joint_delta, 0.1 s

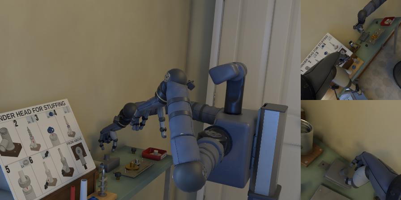R joints 94 12 -90 85 -121 81 -105, 608 30 95, -1 0 -100, 100 1 -1, 23, tips 15 20 124, 15 74 125, 6 43 74, -10 41 65, -22 39 59. L joints 98 98 -31 128 123 -105 24, 251 350 317, 0 0 -100, -94 34 0, 96, tips 15 12 123, 21 -106 124, 4 -106 125, -13 -107 122, -28 -104 102. Torso joints 619. Base. Camera -262 1520 669, 40 -90 -19, -91 -42 7

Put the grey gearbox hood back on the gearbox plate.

R499496499494496496501499t500501500i500499500m500500501r500499501l501500500 L500500500500500500501500 B500500500
